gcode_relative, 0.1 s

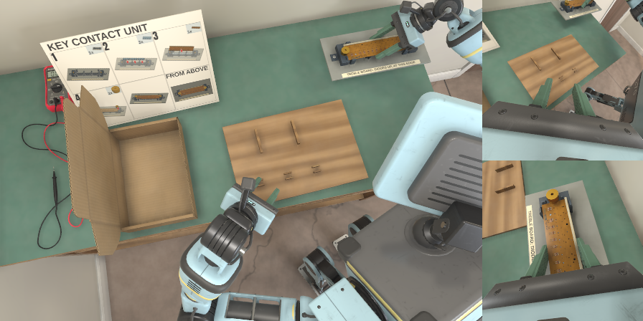R 618 -338 101, 24 59 -77, 93 -37 0, 53. L 430 224 236, 24 -68 -69, -92 -39 7, 40. Base. Camera 353 355 1049, 20 -14 -97, -55 -83 1

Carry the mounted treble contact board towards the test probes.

T1 G91 G1 X-11.0 Y-9.3 Z8.6 A0.0 B-0.2 C0.7 S43.0
T2 G91 G1 X18.8 Y12.9 Z-9.5 A1.1 B0.6 C4.4 S39.8
